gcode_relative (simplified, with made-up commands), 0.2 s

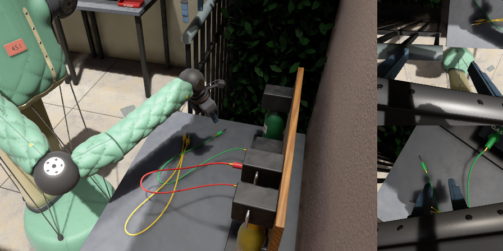R 774 233 178, 22 35 -91, 85 -53 0, 30. L 581 452 462, 0 0 -100, 0 -100 0, 110. Base. Camera 1189 -658 993, -38 65 -66, 88 48 -3

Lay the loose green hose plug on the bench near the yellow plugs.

T1 G91 G1 X-9.5 Y34.3 Z-46.7 A-0.3 B-0.1 C6.0 S30.3
T2 G91 G1 X-0.1 Y-0.4 Z0.2
